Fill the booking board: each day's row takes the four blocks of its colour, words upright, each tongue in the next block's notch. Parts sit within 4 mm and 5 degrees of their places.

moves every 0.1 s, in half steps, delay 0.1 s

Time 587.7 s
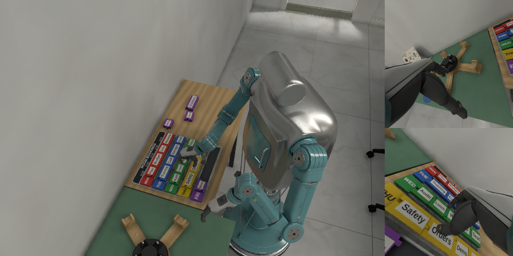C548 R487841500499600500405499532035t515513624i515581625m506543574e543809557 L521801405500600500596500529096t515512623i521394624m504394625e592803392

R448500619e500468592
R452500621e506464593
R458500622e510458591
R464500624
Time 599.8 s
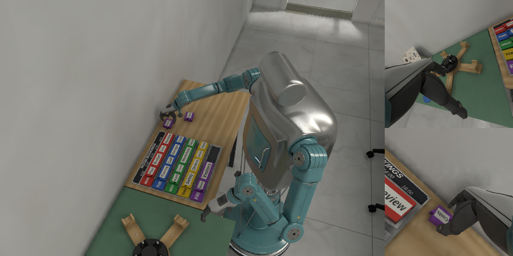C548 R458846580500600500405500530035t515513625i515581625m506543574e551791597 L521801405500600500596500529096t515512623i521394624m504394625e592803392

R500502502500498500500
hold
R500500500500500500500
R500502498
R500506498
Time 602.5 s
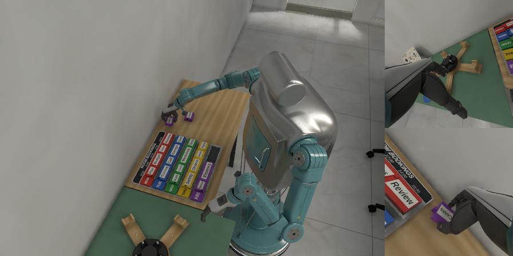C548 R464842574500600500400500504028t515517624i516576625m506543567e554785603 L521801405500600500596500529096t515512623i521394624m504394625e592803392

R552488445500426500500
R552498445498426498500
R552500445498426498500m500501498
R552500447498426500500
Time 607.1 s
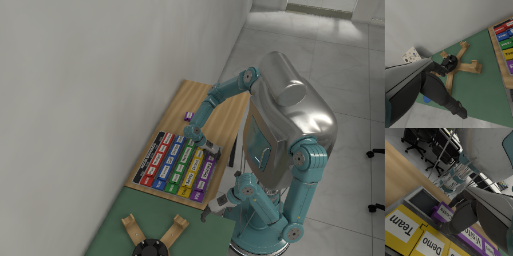C548 R521851514500600500594500467029t516517624i515576625m506545563e530793579 L521801405500600500596500529096t515512623i521394624m504394625e592803392

Rt500499500i500501500
Rt500498500i500502500
Rt500497500i500502500
Ri500502500
Rm500500501
R502488500
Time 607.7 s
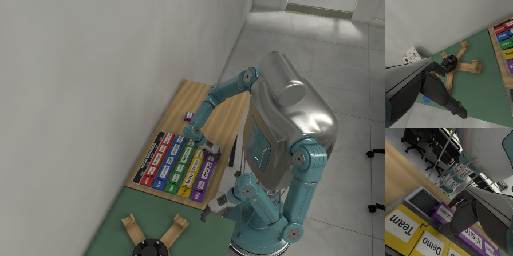C548 R521851514500600500594500467035t516513624i515580625m506545563e530793579 L521801405500600500596500529096t515512623i521394624m504394625e592803392

R502466500
R492454505500508500500m500499504
R477460517500520500500t499500500m500500506
R460474533500538500500m500500506
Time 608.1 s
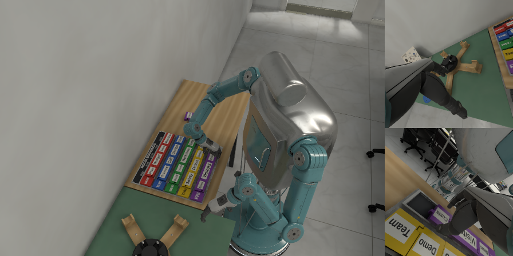C548 R521845514500600500594500465036t516512624i515580625m506545564e529792581 L521801405500600500596500529096t515512623i521394624m504394625e592803392

R443482548500558500500m500500506
R432490560500570500500m500499505
R428496561500574500500
R430498562500574500500
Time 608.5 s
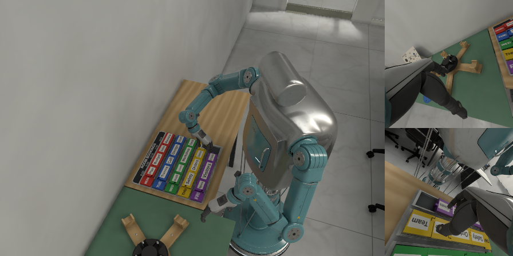C548 R508841525500600500569500428035t515512624i515580625m506544573e534784594 L521801405500600500596500529096t515512623i521394624m504394625e592803392

R432500562500574500500
R436500564500572500500
R440500564500572500500
R442500564500574502500
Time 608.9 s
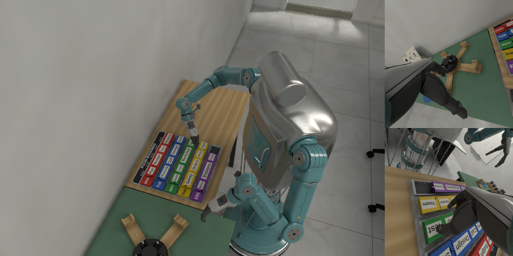C548 R495840536500600500529500404035t515512624i515580625m506544574e539779602 L521801405500600500596500529096t515512623i521394624m504394625e592803392

R444500563500574502500
R448500565500572500500
R452500565500572500500
R456500565500574502500
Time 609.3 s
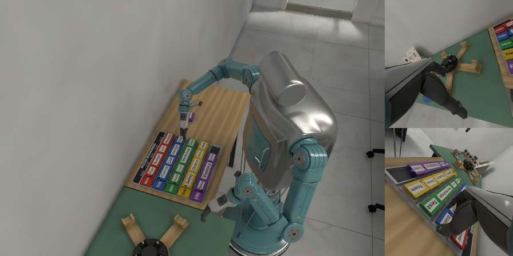C548 R482840552501600500469500405035t515512624i515580625m506544574e546770610 L521801405500600500596500529096t515512623i521394624m504394625e592803392

R460500566502574502500
R468500566502574500500
R476500567500574500500
R484500567500572500500
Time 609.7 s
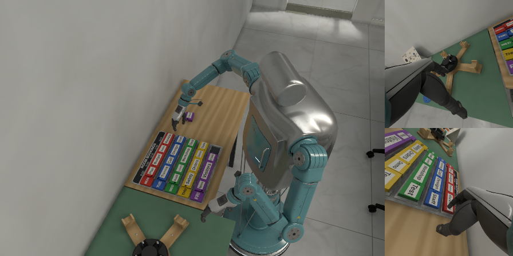C548 R475840564500600501429500429035t515512624i515580625m506544574e548763613 L521801405500600500596500529096t515512623i521394624m504394625e592803392

R494502568500572500500e535500510
R507504571500574500500e564538504
R527508576500576500500
R547516577500570500500
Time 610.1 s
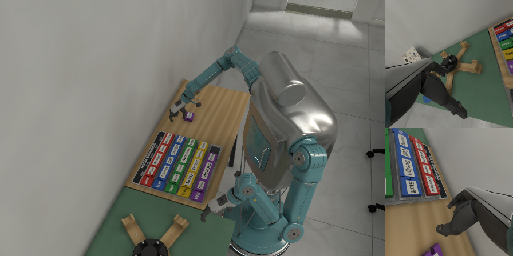C548 R474841578500600500404500474035t515512624i515580625m506544574e555762616 L521801405500600500596500529096t515512623i521394624m504394625e592803392

R568524571500560500500
R569528555502546500500
R554524534502528500500
R531514514502512500500
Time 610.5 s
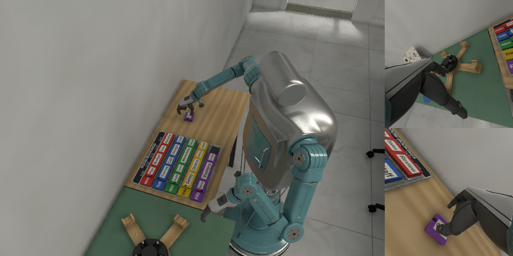C548 R486845593500600500401500517035t515512624i515580625m506544574e575774612 L521801405500600500596500529096t515512623i521394624m504394625e592803392

R514508505
R502502500
hold
hold
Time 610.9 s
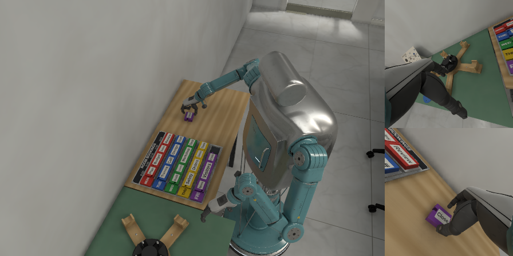C548 R490847595500600500402500522035t515512624i515580625m506544574e580776611 L521801405500600500596500529096t515512623i521394624m504394625e592803392

hold
R500508498498502500500
R500516498
R500520500
R500520500
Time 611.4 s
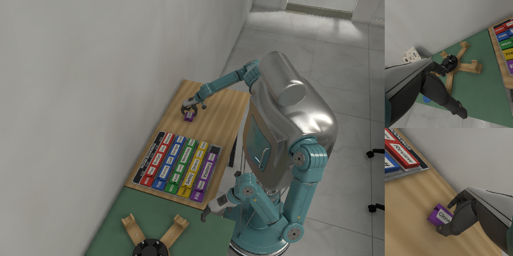C548 R490849594500600500403500523035t515512624i515580625m506544574e580778610 L521801405500600500596500529096t515512623i521394624m504394625e592803392

R500520500
R500516500
R500510500
hold
